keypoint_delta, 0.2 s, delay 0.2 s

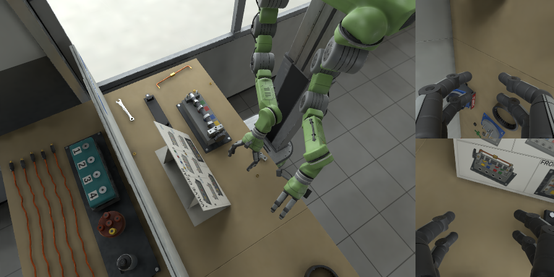R 187 1020 418, -37 82 -43, -76 0 65, 89, tips 18 -53 146, 18 53 147, -18 53 147, -18 -53 147. L 305 920 175, -37 75 -55, 60 65 48, 40, tips 18 28 147, 18 -28 147, -18 -27 147, -18 28 146. Base. Camera 1119, 3 89 46, 100 -3 0

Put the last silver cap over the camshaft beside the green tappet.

R498501499504500497497500503t500500500i500500500m500500500r500500500 L498501499503503502497497498t500500500i500500500m500500500r500500500 B485500500
